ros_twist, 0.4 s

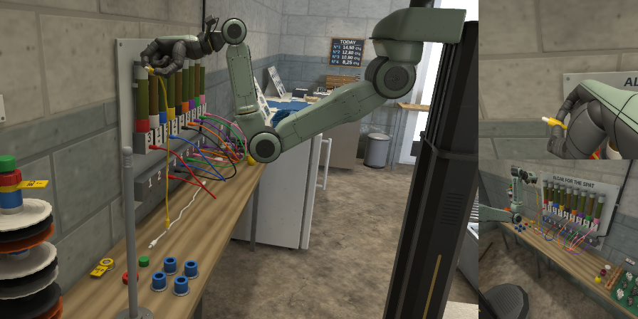R 726 204 1284, 36 59 -72, 93 -26 26, 2, tips 23 39 128, 25 67 131, 8 54 76, -13 52 67. Camera 252 1183 1400, 20 -93 -31, -97 -23 5

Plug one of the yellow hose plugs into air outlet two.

twist: {linear: {x: 0.003, y: 0.020, z: -0.158}, angular: {x: -0.17, y: -0.03, z: -0.22}}
gripper: {position: 0.000}
thumb: {thumb_x: 0.000, thumb_y: 0.006, thumb_z: -0.002}
index: {index_x: 0.001, index_y: -0.005, index_z: -0.002}
middle: {middle_x: 0.000, middle_y: 0.000, middle_z: 0.000}
ring: {ring_x: 0.000, ring_y: 0.000, ring_z: 0.000}
